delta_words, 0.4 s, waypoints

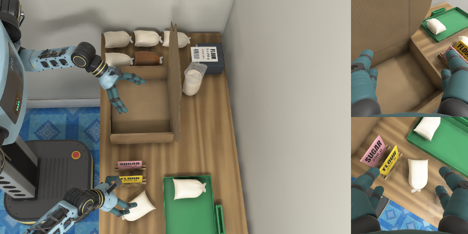R -69 1281 275, 49 83 28, 58 -7 -81, 94, tips 19 -55 131, 19 55 131, -19 55 131, -19 -55 131. L -52 1236 627, 73 57 -37, -45 0 -89, 112, tips 19 66 131, 19 -66 131, -19 -66 131, -19 66 131. Base. Camera 1465, 8 91 40, 100 -9 0

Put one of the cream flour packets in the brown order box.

R down 2 near 1 open 1t500500500i500500500m500500500r500500500 L left 1 down 2 away 15 ccw 1 close 8t500493500i500506501m500506501r500494501
